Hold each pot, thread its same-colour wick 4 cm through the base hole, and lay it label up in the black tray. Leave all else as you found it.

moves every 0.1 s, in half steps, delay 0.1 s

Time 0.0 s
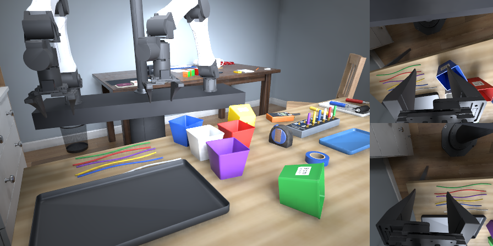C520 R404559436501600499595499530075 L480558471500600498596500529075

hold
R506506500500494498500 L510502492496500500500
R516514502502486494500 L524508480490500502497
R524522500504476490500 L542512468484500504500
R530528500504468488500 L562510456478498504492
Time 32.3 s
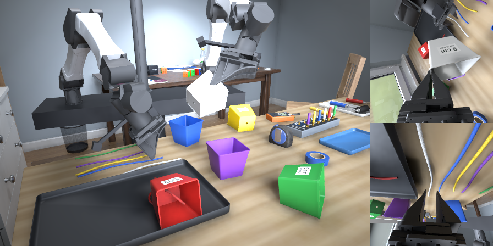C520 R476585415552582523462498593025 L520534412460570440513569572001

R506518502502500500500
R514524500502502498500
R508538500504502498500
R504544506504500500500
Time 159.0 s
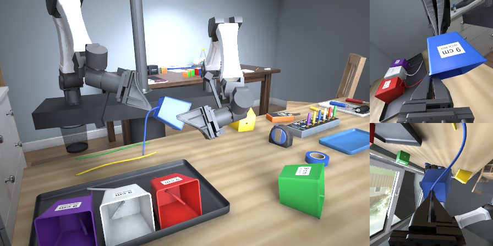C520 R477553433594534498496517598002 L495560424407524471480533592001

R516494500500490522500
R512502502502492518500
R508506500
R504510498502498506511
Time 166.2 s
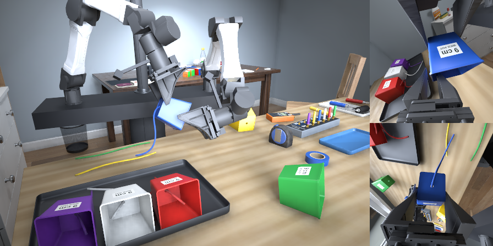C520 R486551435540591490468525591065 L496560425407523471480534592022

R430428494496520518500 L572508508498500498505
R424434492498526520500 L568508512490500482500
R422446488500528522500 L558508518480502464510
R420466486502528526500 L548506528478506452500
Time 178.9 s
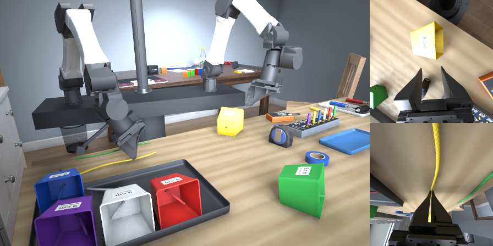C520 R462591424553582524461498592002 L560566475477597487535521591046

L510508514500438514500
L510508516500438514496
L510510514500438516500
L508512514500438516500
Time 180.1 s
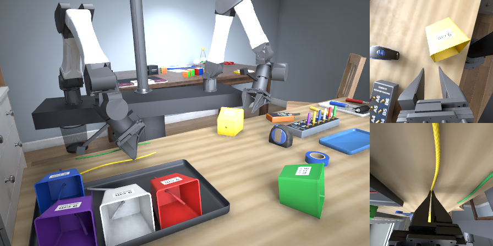C520 R462591424553582524461498592002 L562576484473589464424503565035

L484522504502486512500
hold
hold
hold
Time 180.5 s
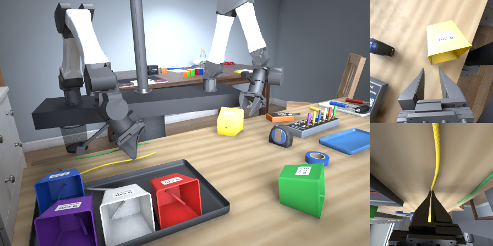C520 R462591424553582524461498592002 L560579484470588462418497557035

hold
L494512494502498502500
L490524488504498500500
L484532480504500498500
L476536474504500498500
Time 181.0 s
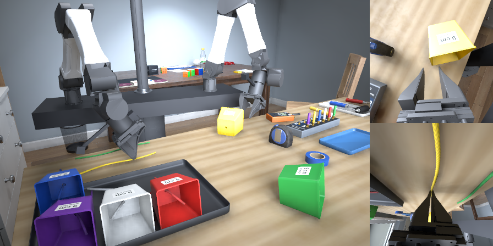C520 R462591424553582524461498592002 L559582482471588463417496556035

L476536472
L478534476
L482528482
L486522488
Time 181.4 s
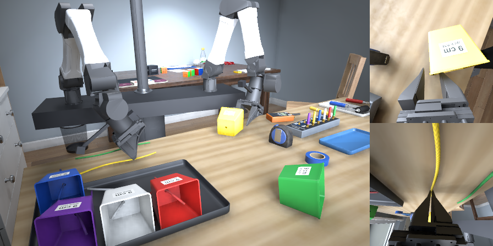C520 R462591424553582524461498592002 L555587476471588463417497556035

L492516494
L494512500
hold
L498508504502500498465
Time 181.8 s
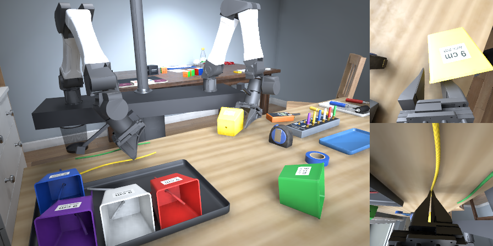C520 R462591424553582524461498592002 L554588475471588463417496556035

hold
hold
L498506502
hold
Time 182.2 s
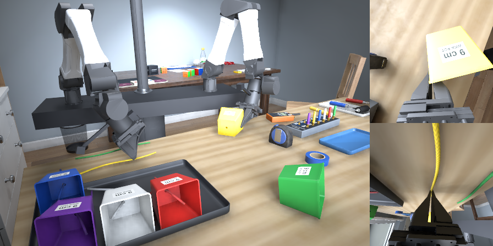C520 R462591424553582524461498592002 L554588475471588463417497556001

hold
R494488508504506498500 L490484480496510502500
R494454508508514494500 L480460458490522506500
R500420516514522488500 L466446438488532512500
R506394514518526482500 L452444426486540516500
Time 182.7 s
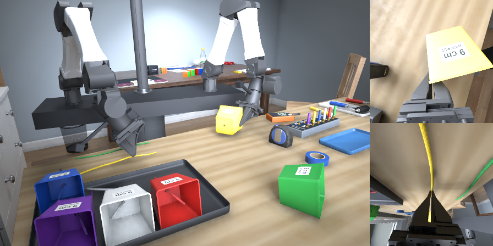C520 R461587426555580524466494594002 L551585471465587464423496563001

R512388516522528478500 L436446418484546518500
R516394518526528476500 L426454420484546520500
R518398520526528474500 L420460424482546522500
R518398518522526472500 L418464428482544524500
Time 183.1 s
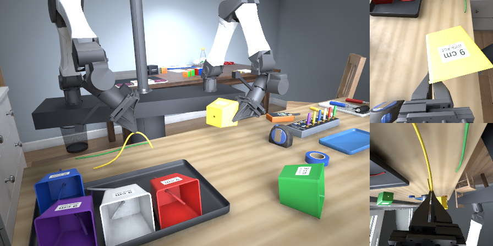C520 R464567428570567524482484597002 L540574455447578467445497583001

R514396518520524472500 L416466430480544524500
R510394522522522472500 L412466426476542526500
R502402524524520476500 L414470426474540526500
R496412526524516478500 L416472424474538528500
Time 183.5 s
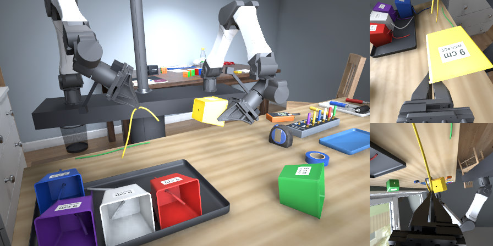C520 R467546433585548520495469595002 L523567438426562475473508596001

R492432522520512482500 L414474426474536528500
R492450518514508486500 L412474434474534528500
R494470512508504492500 L414476448476530528500
L420480460478526526500
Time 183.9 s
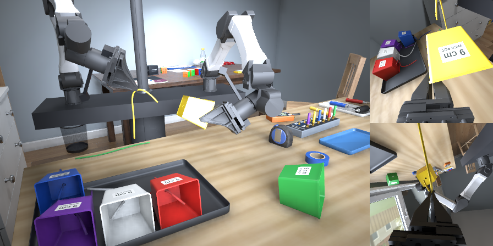C520 R466538436590539520498459591002 L509562425413547481491522597001

R498490502 L436484476484520520500
L452486486490514514500
L472492494496508510500
hold
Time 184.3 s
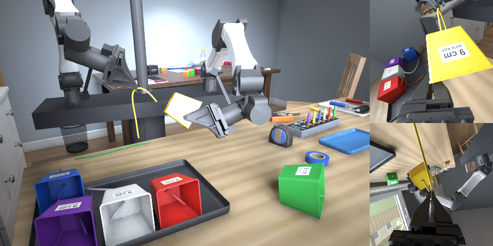C520 R466537436590539520498458591002 L499558420407535487499533595001

hold
L494502502
hold
hold
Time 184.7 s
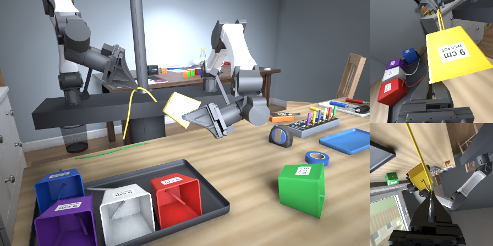C520 R466537436590539520498458591002 L498558420407535487500534594001

hold
hold
hold
hold
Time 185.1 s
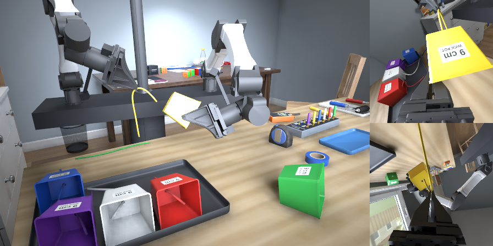C520 R466537436590539520498458591002 L498558420407535487500533594001

hold
hold
hold
hold
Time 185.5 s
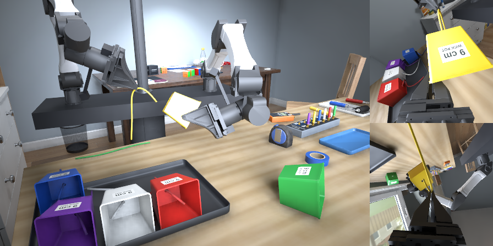C520 R466537436590539520498458591002 L498558420407535487500533594001

hold
hold
hold
hold
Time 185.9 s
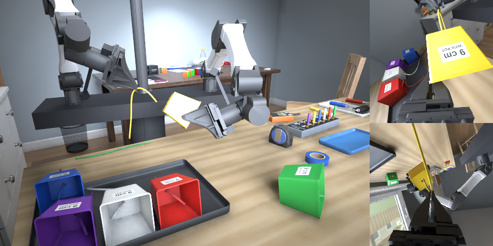C520 R466537436590539520498458591002 L498558420407535487500533594001

hold
hold
hold
hold
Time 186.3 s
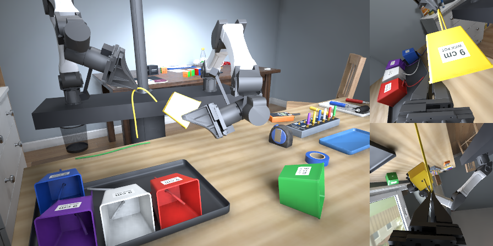C520 R466537436590539520498458591002 L498558420407535487500533594001

hold
hold
hold
hold
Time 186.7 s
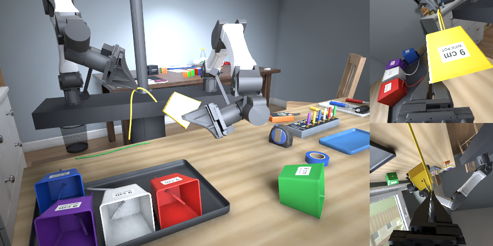C520 R466537436590539520498458591002 L498558420407535487500533594001

hold
hold
hold
hold
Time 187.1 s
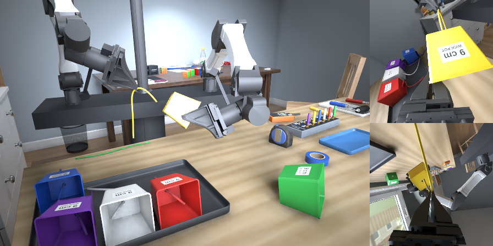C520 R466537436590539520498458591002 L498558420407535487500533594001

hold
hold
hold
hold
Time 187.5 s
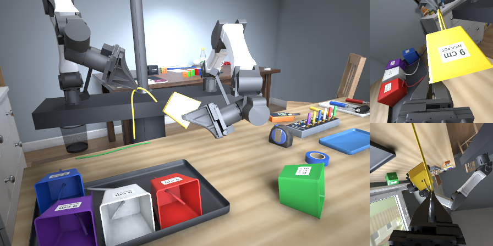C520 R466537436590539520498458591002 L498558420407535487500533594001

hold
R500492500
R510494494
R520498486500500500500
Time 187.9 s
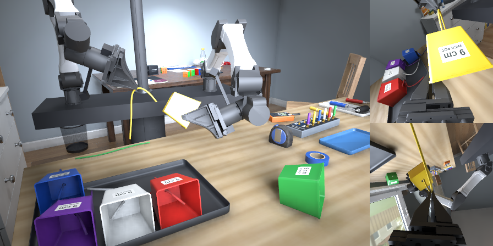C520 R466537436590539520498458591002 L498558420407535487500534594001

R528498480
R532496478
R528494482
R524496484
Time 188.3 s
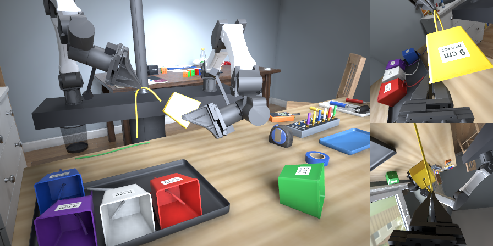C520 R471536433590539521497458591002 L498558420407535487500533594001

R518500486
R514504488
R510504490498502502500
hold
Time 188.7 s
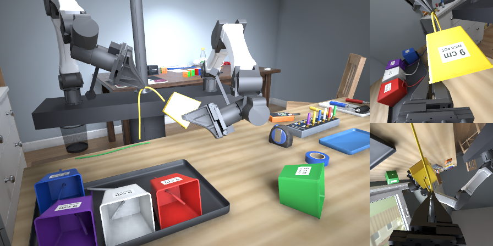C520 R473536433590539521497458591002 L498558420407535487500534594001

hold
hold
hold
hold
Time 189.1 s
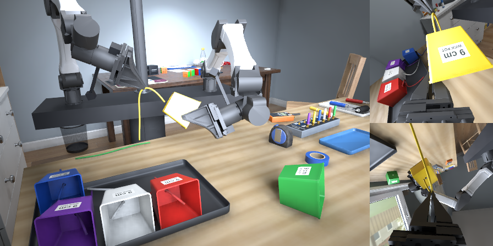C520 R473536432590539520498458591002 L498558420407535487500534594001

hold
R504502502502498498500
R502502508506498498500
R502504514506496498500
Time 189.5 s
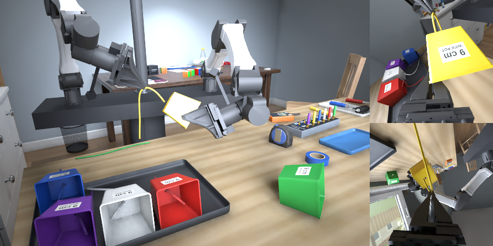C520 R473536433590539521497458591002 L498558420407535487500534594001

R500506514506496498500
R502510512504496498500
R508514510502496498500
hold
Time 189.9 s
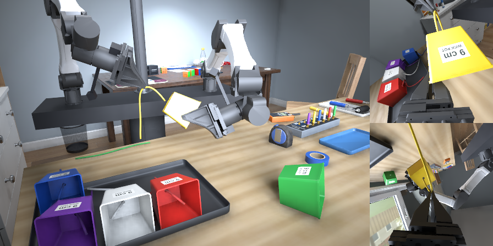C520 R473536434590537523495456590002 L498558420407535487500534594001

hold
hold
hold
hold
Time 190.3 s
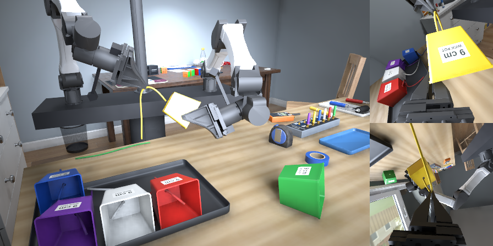C520 R473536434590537523495457590002 L498558420407535487500534594001

hold
hold
hold
hold
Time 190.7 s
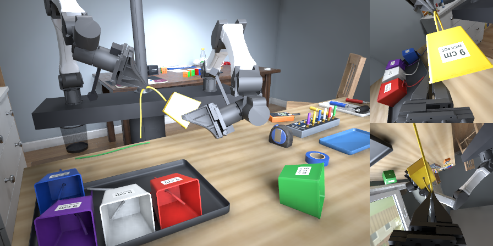C520 R473536434590537523495457590002 L498558420407535487500534594001

hold
hold
hold
hold
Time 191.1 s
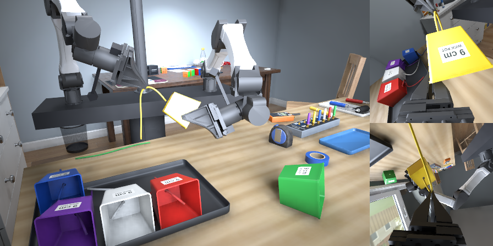C520 R473536434590537523495457590002 L498558420407535487500534594001

hold
hold
hold
hold
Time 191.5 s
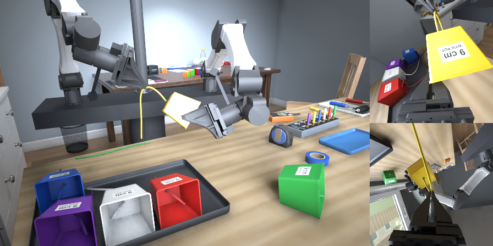C520 R473536434590537523495457590002 L498558420407535487500534594001

hold
hold
hold
hold
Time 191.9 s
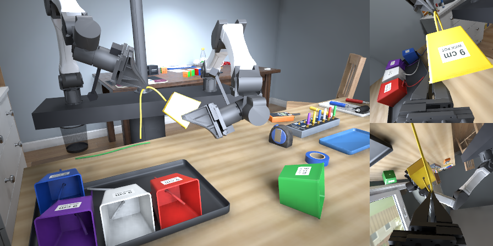C520 R473536434590537523495457590002 L498558420407535487500534594001

hold
hold
hold
hold
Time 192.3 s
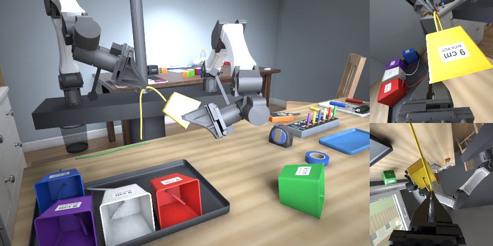C520 R473536434590537523495457590002 L498558420407535487500534594001

hold
hold
hold
hold
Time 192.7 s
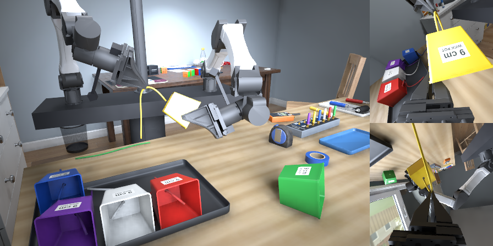C520 R473536434590537523495457590002 L498558420407535487500534594001

hold
hold
hold
hold
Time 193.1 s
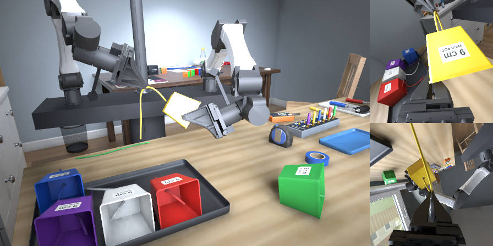C520 R473536434590537523495457590002 L498558420407535487500534594001

hold
hold
hold
hold
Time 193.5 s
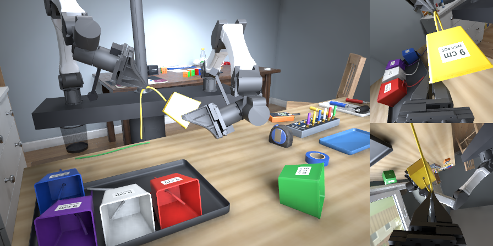C520 R473536434590537523495457590002 L498558420407535487500534594001

hold
hold
hold
hold
R504510504502498500500
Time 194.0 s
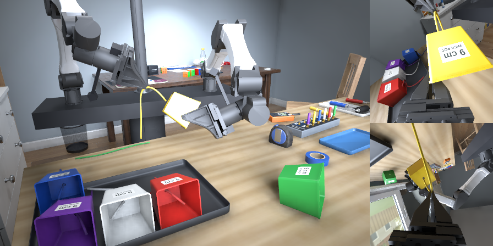C520 R473536434590537523495457590002 L498558420407535487500534594001

hold
R506510502
R506510502
R508510502500498498500
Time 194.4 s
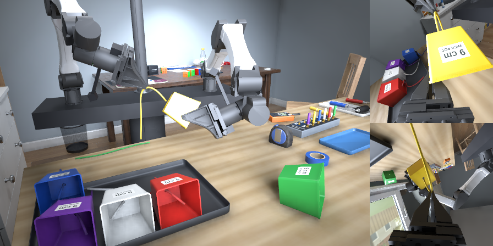C520 R473537434590537523495457590002 L498558420407535487500534594001

R510506502498496498500
R510510504
R510510502500496498500
R510506500498498498500
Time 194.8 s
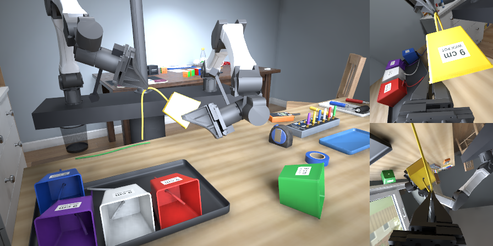C520 R475537434590537524493458591002 L498558420407535487500534594001

R512504500498498498500
R514506502498496498500
R514510500498496498500
R516510498496496498500
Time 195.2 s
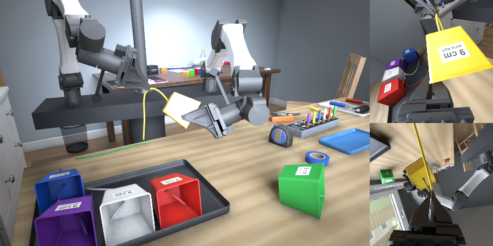C520 R476538435590536524492459591002 L498558420407535487500534594001

R518510496
R518508496496496496500
R518506494
hold
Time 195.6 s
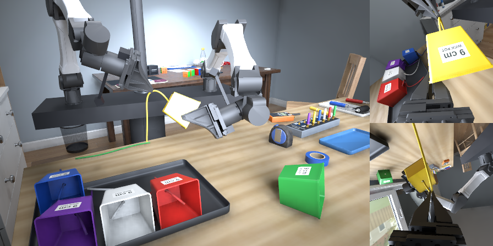C520 R478540435590536526490460591002 L498558420407535487500534594001

R510500496
hold
R508500496498500498500
hold
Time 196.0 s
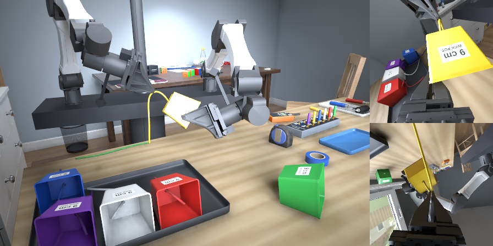C520 R479540435590535526489461591002 L498558420407535487500534594001

hold
hold
hold
hold
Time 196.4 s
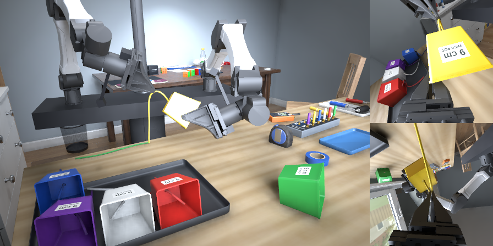C520 R479540434590535526489462592002 L498558420407535487500534594001

hold
hold
hold
hold
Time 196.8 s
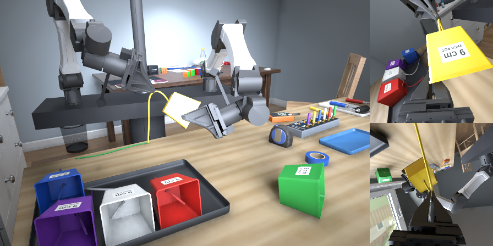C520 R479540434590535526489462592002 L498558420407535487500534594001

hold
hold
hold
hold
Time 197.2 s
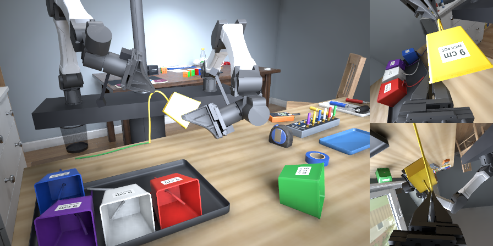C520 R479540434590535526489462592002 L498558420407535487500534594001

hold
hold
R500504500496500492500
R496510498492502486500
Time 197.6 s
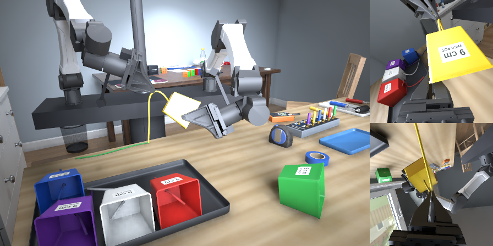C520 R479540434590535526489462592002 L498558420407535487500534594001

R492528504492504482500
R492538502492506480500
R498534500484506480500
R510526500476508482500
